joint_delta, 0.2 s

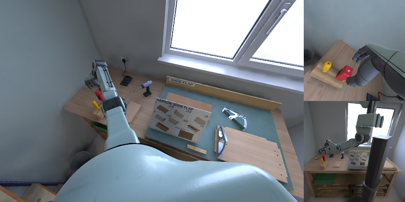R joints 0 55 44 26 -72 -45, 855 96 263, 0 0 -100, 74 68 0, 68, tips 20 13 148, 30 100 150, 8 100 150, -13 48 80. Torso joints 824. Base. Head -26 54. Camera 96 -32 935, 53 -26 -80, -44 -90 0

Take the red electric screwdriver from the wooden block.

R501498480504519489493t500504500i500496500m500496500r500500500 B500500500
